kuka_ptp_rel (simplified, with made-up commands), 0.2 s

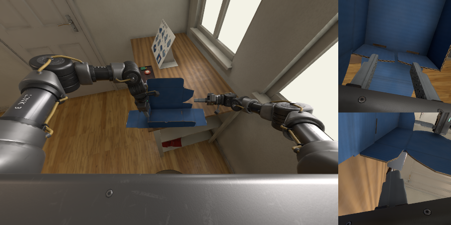R joints 60 36 -102 57 8 55 -54, 621 -182 878, 16 96 -22, -41 27 87, 0. L joints 85 21 -105 91 -68 -4 71, 529 136 880, 1 -9 -100, -100 -1 -1, 55. Torso joints 785. Base. Head 0 56. Camera 120 -1 1469, 56 0 -83, 0 -100 0

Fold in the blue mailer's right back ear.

R: PTP_REL {A1 0.24, A2 0.82, A3 2.32, A4 1.99, A5 -5.54, A6 -2.99, A7 9.30}
L: GRIP(55.8)
